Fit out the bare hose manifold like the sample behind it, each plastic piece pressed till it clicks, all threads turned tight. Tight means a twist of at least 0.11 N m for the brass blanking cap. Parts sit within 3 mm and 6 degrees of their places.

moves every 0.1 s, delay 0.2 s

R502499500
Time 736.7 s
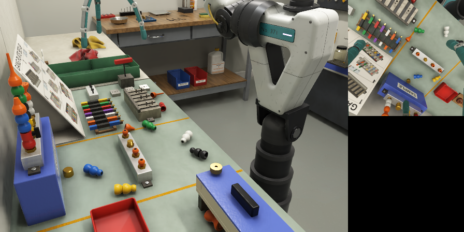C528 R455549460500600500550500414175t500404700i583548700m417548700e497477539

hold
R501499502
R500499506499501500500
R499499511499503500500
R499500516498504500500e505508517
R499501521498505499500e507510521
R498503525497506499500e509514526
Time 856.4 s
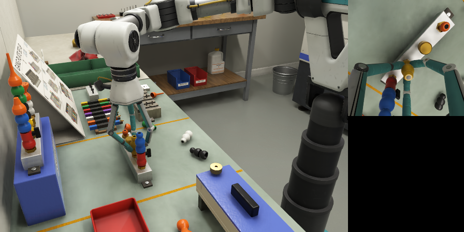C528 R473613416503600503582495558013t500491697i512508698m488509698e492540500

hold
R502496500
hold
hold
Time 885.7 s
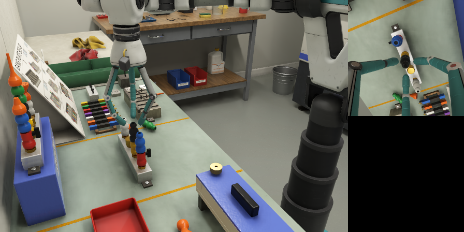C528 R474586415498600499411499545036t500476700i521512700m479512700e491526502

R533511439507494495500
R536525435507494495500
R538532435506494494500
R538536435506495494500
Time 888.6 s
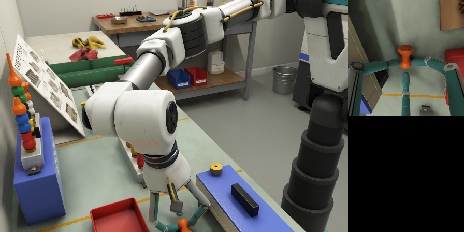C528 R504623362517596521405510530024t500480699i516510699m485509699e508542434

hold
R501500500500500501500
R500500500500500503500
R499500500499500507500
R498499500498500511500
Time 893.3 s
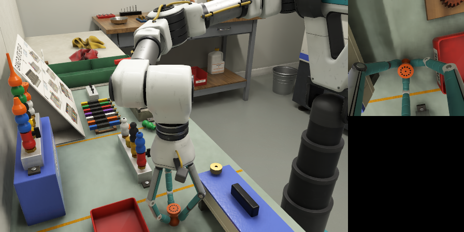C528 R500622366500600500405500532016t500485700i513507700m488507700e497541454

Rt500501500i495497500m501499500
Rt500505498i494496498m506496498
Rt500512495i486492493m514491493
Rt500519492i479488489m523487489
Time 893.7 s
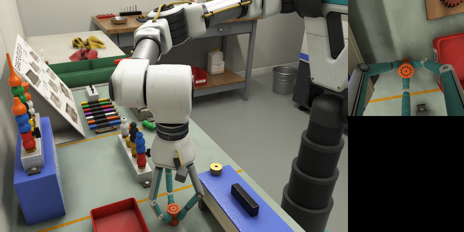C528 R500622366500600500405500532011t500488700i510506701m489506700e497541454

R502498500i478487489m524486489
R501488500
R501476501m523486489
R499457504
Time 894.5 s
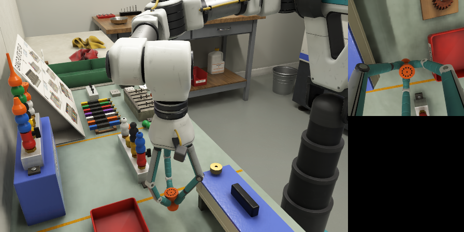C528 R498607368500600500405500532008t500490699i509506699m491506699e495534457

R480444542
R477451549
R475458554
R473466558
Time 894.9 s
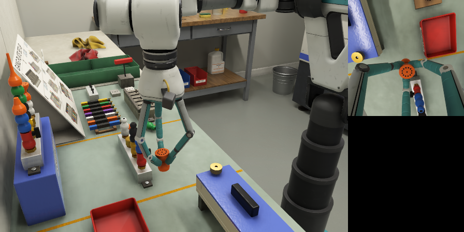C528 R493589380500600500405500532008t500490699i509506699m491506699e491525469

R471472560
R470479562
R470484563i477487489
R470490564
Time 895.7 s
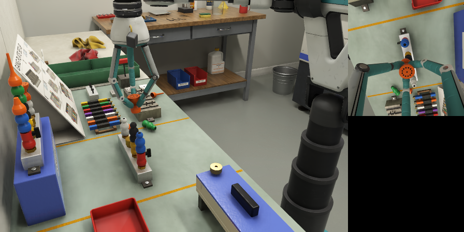C528 R474578418500600500405500532008t500490699i509506699m491506699e491521504

R473528556
R479534545
R485535532
R492531519
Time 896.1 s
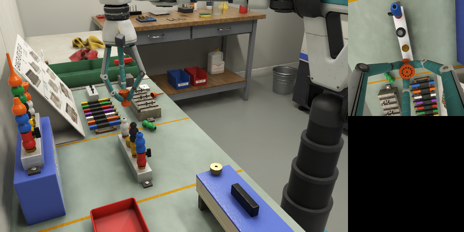C528 R465586436500600500405500532008t500490699i509506699m491506699e495524519

R497524510
R500515504
Rt500515495
hold
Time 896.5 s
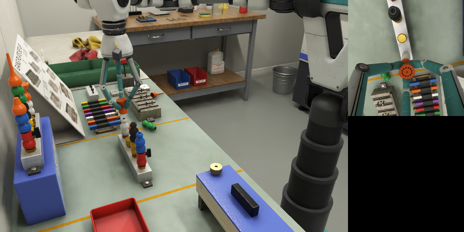C528 R463594441500600500405500532008t500490699i509506699m491506699e496528523

Rm524486488
hold
hold
R502505499501500503500
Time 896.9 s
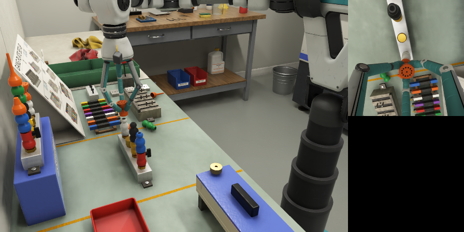C528 R463595441500600500405500532008t500490699i509506699m491506699e497528523

R503511498501500505500
R503515498501500505500
R502514499
R502513500
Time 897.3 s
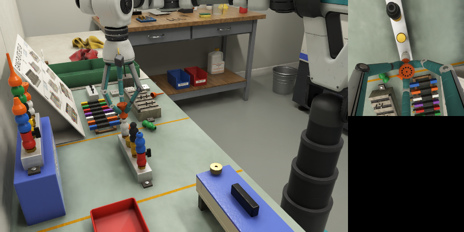C528 R463598441496600501405496532008t500490699i509506699m491506699e497529524

R502513500
R502512500
R502512500
R501514500
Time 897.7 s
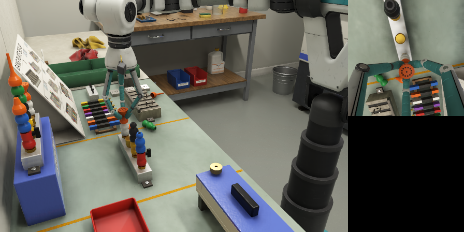C528 R463601441495600501405495532008t500490699i509506699m491506699e497530524

R501516500t500517493i478487490m522486490
R501516500
hold
hold
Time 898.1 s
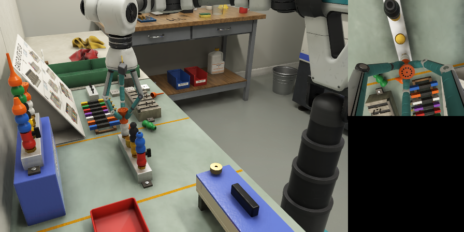C528 R463602441494600501405494532009t500490698i509506698m490506699e497530524

R501508500
R501503500
R501499500
R501496500
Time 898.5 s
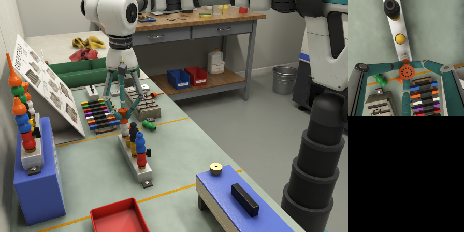C528 R463602441494600501405494532009t500490698i509506698m490506699e497530524

hold
R502496500
hold
hold
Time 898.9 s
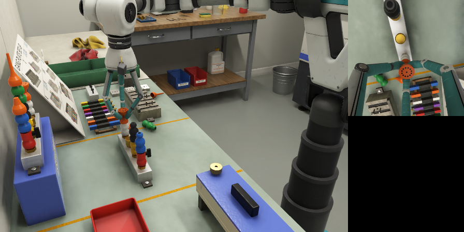C528 R463601441495600501405495532008t500490698i509506699m490506699e497530524

Rt500509497i489493495m511493495
Rt500500499i499500500m499500500
Rt500499500i501501500
Rt500499500i501501500m499501500
Rt500499500i501501500m499501500
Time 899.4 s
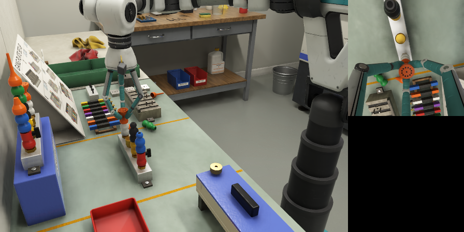C528 R463601441495600501405495532011t500489698i510506699m489507699e497530524

Rt500498500i502501500m498501500
Rt500490500i508504500m492504500
Rt500487501i511506500m490506500
hold
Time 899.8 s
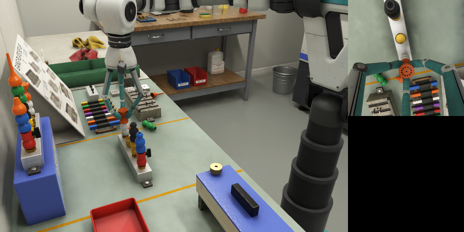C528 R463601441495600501405495532019t500484699i513508699m486508699e497530524

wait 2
Ri501500500m499500500
R501492499
R501480499
R503470502501506502500t500503499i496497499m504497499
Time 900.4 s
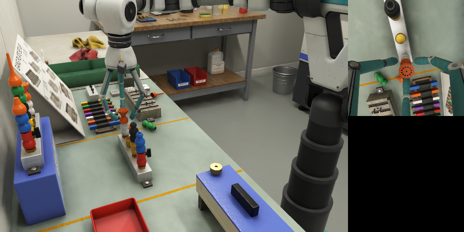C528 R463601441495600501405495532039t500474699i523513700m478513699e497530524

R506467507503518505500t500511497i486492496m514492496e500484502
R511476517505532510500t500503499i495497499m504497499
R516493527505545514500t500497501i503502501m497502501
R519510536504552518500
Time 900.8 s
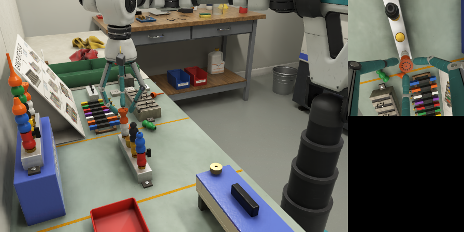C528 R463593442493600503409492541022t500481697i515508697m485508697e497526524

R522523542503556521500
R523531545501557523500
R523537545499557525500
R521538540497553526500
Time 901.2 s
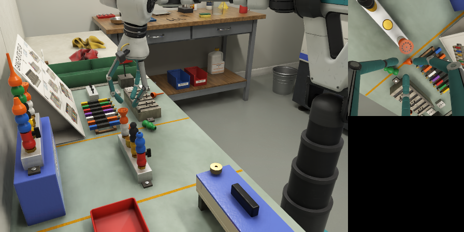C528 R468596454479597515445476580035t500476699i521512699m479512699e500527531

R518535533496546524500
R513529523496536520500
R509522514496527516500
R506514508497518511500
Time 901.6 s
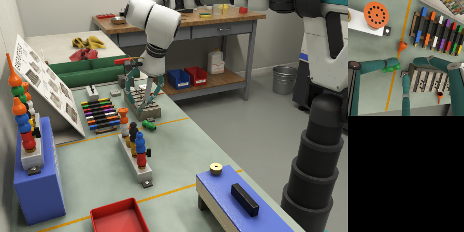C528 R473607467467590528502471596036t500475699i521512699m479512699e502532534

R504508503
hold
hold
hold
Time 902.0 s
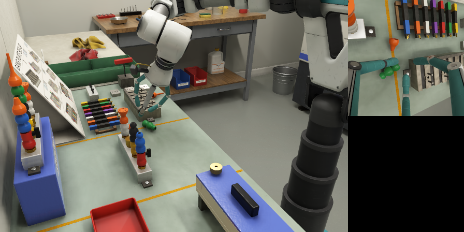C528 R474612470462587533524475594036t500475699i521512699m479512699e502534534

hold
R501507500
R501515499
R501521499
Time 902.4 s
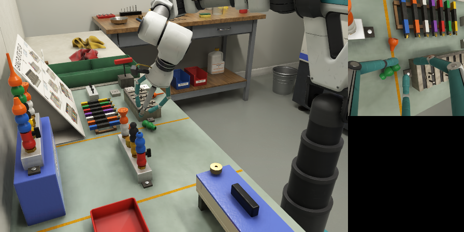C528 R474612470462587533525475594036t500475699i521512699m479512699e502534534

R501521499e500504499
R502518500
R502515500t500502500i498499500m502499500
R502510500t500504500i496498500m504498500
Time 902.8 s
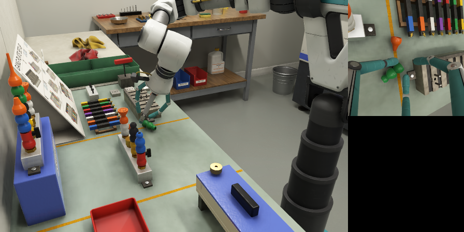C528 R474619470462587533525475594036t500475699i521512699m479512699e502536533

R502507500
Rt500504500i496498500m504498500
R501501499t500501500i499499500m501499500
Rt500502499i497498499m502498499
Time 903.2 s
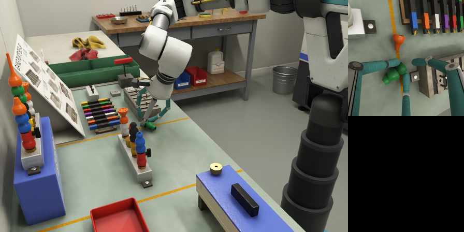C528 R474622470462587533525475594027t500480699i517510699m483510699e502537533

Rt500502499m503497499
hold
R501499499t500502500
R503499496
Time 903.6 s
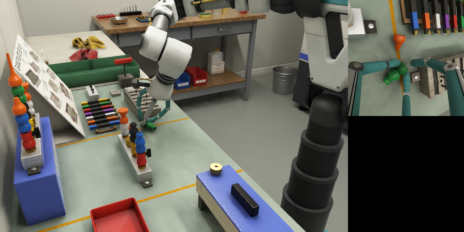C528 R474622470462587533525475594024t500480699i514508698m484510699e502537532

R504499492
R505499489
R504499490500500499500
R501500495497499495500
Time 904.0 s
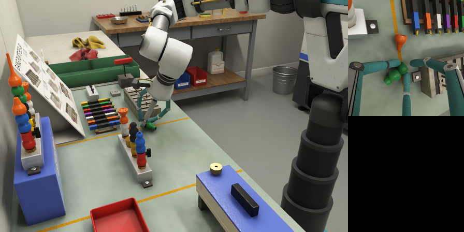C528 R475622469462587533525475594023t500481699i514508698m485511699e501537531

R497501501493500491500m500496500
R494501506489500487500
R492501508487500485500
R490501509486500485500
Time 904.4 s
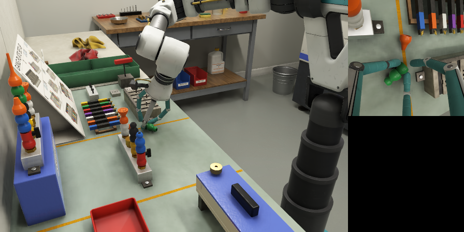C528 R475623467469591528523479595023t500481699i514508698m485511699e502537534

R489502509486500485500
R489503509486500485500
R489504509487500485500
R490504509487500485500
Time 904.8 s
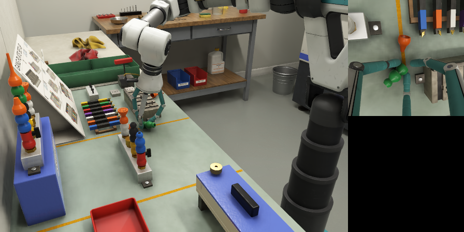C528 R473623469484598514520489597024t500480699i514508698m484511699e508535543

R492504508488500487500
R494503507
R495502505t500502500
R497500503498500498500t500501500m501499500
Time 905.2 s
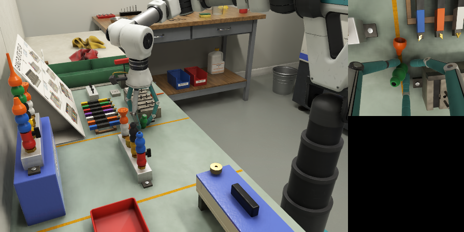C528 R471625471499600502519498598025t500480699i514508698m483510700e511534547

R499500501t500499500m500501500
Ri501501500
Rt500498500i502501500m499502500
Rt500498500i503502500m498502500
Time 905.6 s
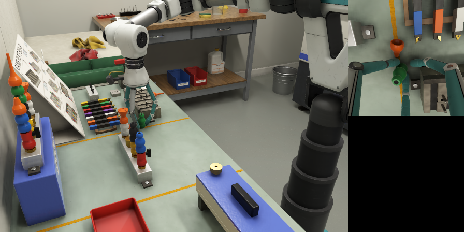C528 R470626472501600500519500598026t500478699i514508698m482510699e512534548

Rt500497500i503502500m498503500
Ri502501500m497503500
Rt500497500
R503496499
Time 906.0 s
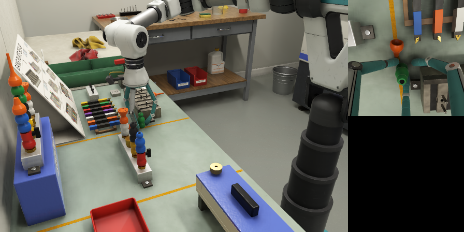C528 R470626472501600500519500598031t500477699i517510698m481512699e512534548

R504494498t500498500
R506491496
R507491494t500501500i502501500
R506492495i503502501m500499500
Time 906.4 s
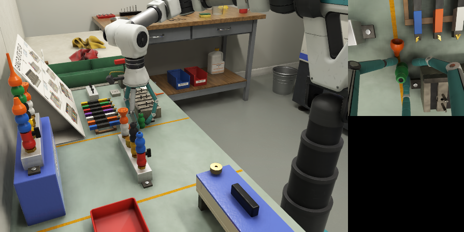C528 R470625471500600500519500598034t500474699i518510698m479513699e512534548

hold
Ri502501501
R502498499
hold
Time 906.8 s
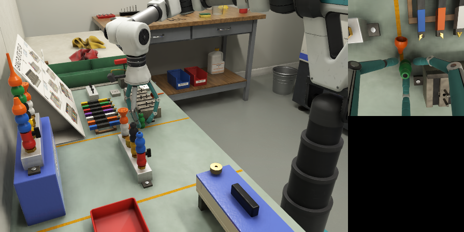C528 R471623470500600500519500598036t500475699i521512699m479512699e511534548

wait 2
Rt500502500i498499500m502499500
Rt500507500i493496500m507496500
Rt500511500i490494500m510494500
Rt500511500i490494500m510494500
Rt500502500i496498499m503498499
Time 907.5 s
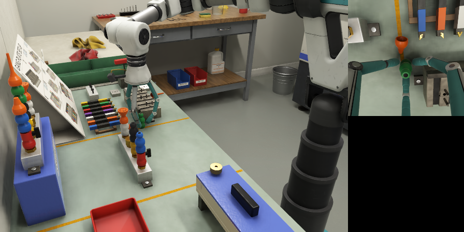C528 R471623470500600500519500598022t500482699i515509700m485509699e511534548

Rt500510496i485491493m514492494
Rt500520491i473484486m526485487
Rt500525489i468482483m532482483
R501497499
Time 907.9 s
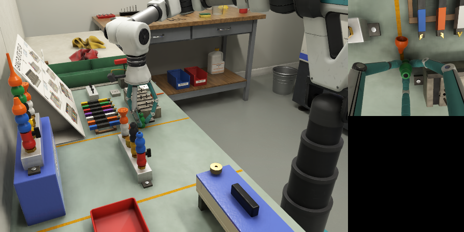C528 R471623470500600500519500598014t500486698i511507699m488507699e511534548

R502488497t500522491i469481484
R502475493
R502460481
R503448468
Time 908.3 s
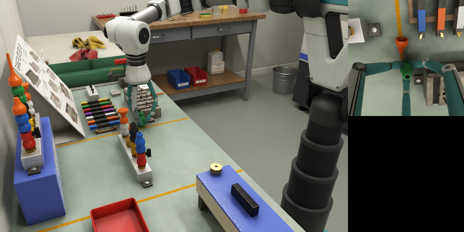C528 R471621470500600500519500598013t500488697i511507699m489507698e511533548

R504442456
R504439450e476487466
R504439447e474486459
R505440446
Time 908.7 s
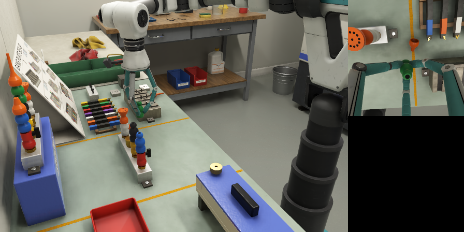C528 R472605458500600500519500598013t500488697i511507699m489507698e506531540

R505441445
R505442444
R504443444
R505443443
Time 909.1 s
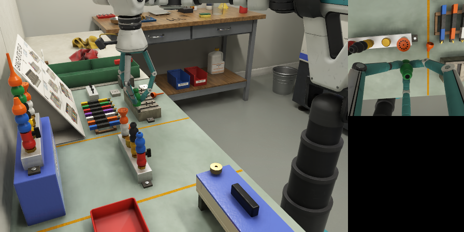C528 R472587442500600500519500598013t500488697i511507699m489507698e497526526

R505445441e485471445
R505453442e488467445
R504484454
R503519470500500501500
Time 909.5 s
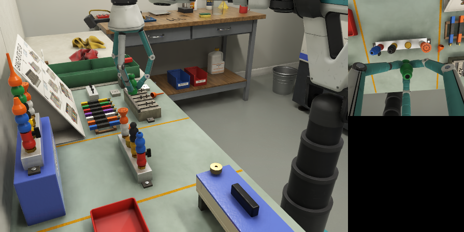C528 R473570424501600500519500598013t500488697i511507699m489507698e492518508

R502542486
R501548495
R502540499
R502530500
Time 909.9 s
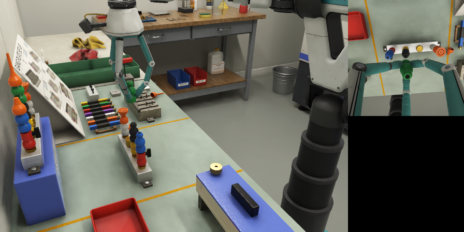C528 R473578416500600500519500598013t500488697i511507699m489507698e491520502

R502518500
hold
hold
hold
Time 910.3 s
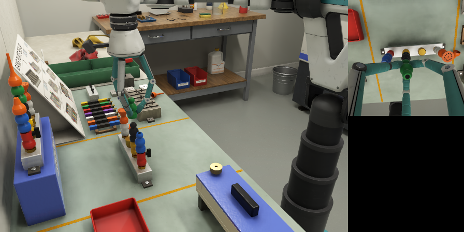C528 R473586416500600500519500598013t500488697i511507699m489507698e491523503

hold
R502506499502500500500
R502512498504500500500t500521492i468482483m531481484
R502516498505500500500
R501515498
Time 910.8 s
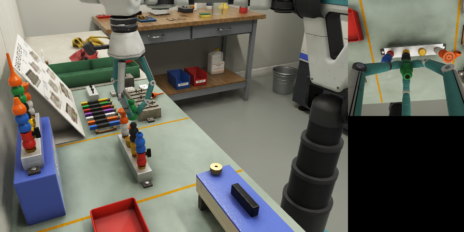C528 R473587417500600501519499598013t500488697i511507699m489507698e491524502

R501513498
R501512499
R502512500500500500500
R502511500
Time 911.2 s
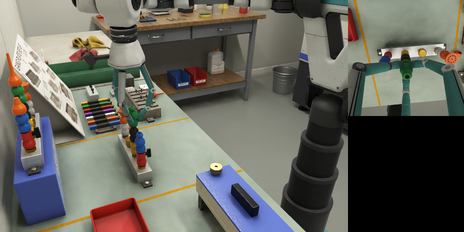C528 R473592416500600505519495598013t500488697i510507698m489507698e490526500

R501513500
R501515500
Rt500522491i470481484m530482485
hold
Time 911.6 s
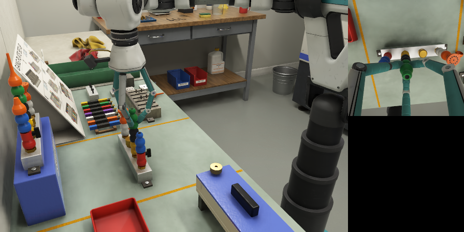C528 R473593416500600504519496598013t500488697i511508698m489507698e490526500

hold
R501514500
hold
hold
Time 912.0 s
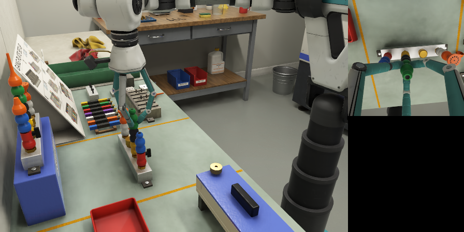C528 R473593416500600504519496598013t500489697i511508697m489508697e490526500

R501507500
R501502500
R501498500
R501495500
R502495500
R502495500
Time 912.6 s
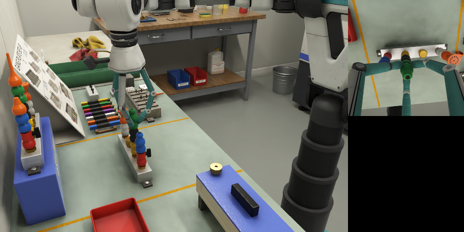C528 R473593416500600505519495598013t500489697i511508698m489508698e490526500

hold
hold
Rt500511496i484490494m516490494
Rt500501500i500501500m501500500
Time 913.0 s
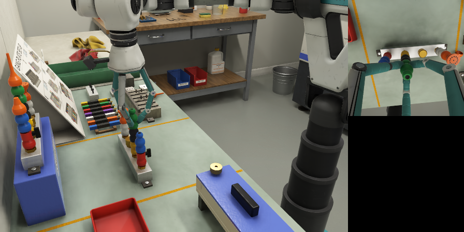C528 R473593416501600505519495598013t500488697i511508698m489508698e490526500

Rt500499500i501500500m499500500
Rt500499499i501501499m499501499
Rt500498499i501500499m499501499
Ri501501499m499501499
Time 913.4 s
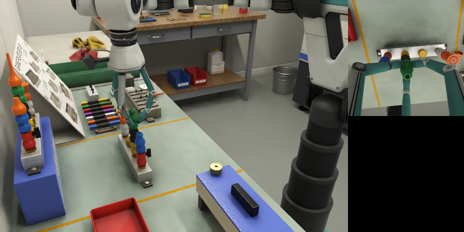C528 R473592416500600504519496598018t500486698i513509699m487509699e490526500

Rt500493501i505502500m495502500
Rt500491502i507503501m494503501
Ri506502501m495502501
Rt500497501
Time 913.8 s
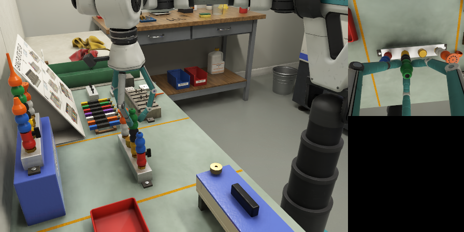C528 R473592416500600504519496598027t500481697i517511698m483511698e490526500

R502493500t500500501
R502481500
R501464502500503501500
R500450506500508503500
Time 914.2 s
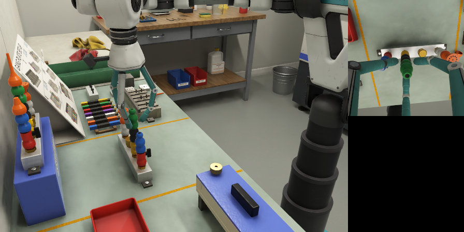C528 R473591416500600504519496598036t500476699i521512699m479512699e490525500

R496454520500518507500
R491475540500530513500
R486501557500539516500e511495554
R483520568498542518500
